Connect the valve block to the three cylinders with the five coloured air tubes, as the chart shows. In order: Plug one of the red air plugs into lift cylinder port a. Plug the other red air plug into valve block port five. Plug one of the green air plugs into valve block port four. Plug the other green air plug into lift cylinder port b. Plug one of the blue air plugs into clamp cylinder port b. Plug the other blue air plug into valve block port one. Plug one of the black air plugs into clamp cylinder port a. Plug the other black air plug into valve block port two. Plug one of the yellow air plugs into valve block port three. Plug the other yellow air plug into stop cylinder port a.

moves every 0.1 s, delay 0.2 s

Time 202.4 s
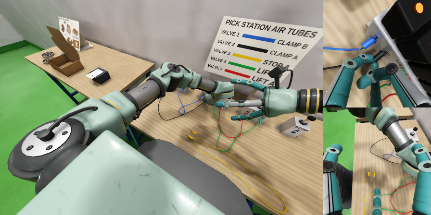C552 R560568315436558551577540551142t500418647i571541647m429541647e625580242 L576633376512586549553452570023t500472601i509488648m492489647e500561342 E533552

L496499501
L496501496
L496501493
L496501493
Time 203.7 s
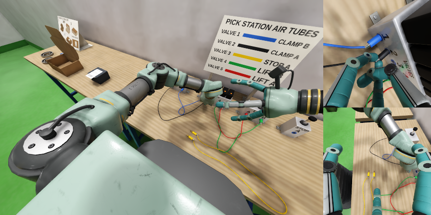C552 R559568314436558550577540551142t500418647i571541647m429541647e624580240 L574635373526586543545450574015t500472602i508499646m490498646e490564344 E533552

Li507494499m491495500
Lt500500501i505494501m497496501
Li502495502m500497501
Lt500500502
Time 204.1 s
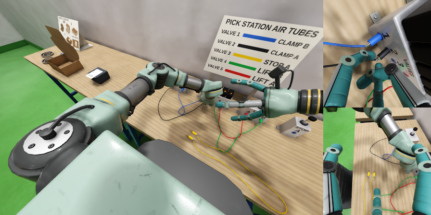C552 R560568314436558550577540551142t500418647i571541647m429541647e625580240 L574634373526586543545450574026t500472600i515496645m483494645e490564345 E533552

Li499498501m502499500
hold
hold
Rt500501499i496498500m504498500 Lm501500500
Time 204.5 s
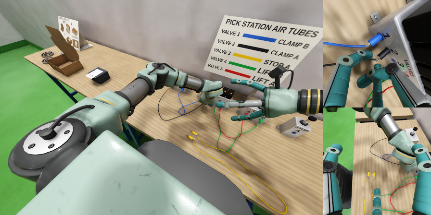C552 R560568314436558550577540551142t500418647i571541647m429541647e625580240 L574634373526587543545450574029t500472602i517492646m483491646e490564345 E533552

Rt500518506i482489506m518489506
Rt500527507i482489505m518489505
Rt500527506i482489504m518489504
Rt500531502i481489502m519489502
Rt500534497i481490501m519490501
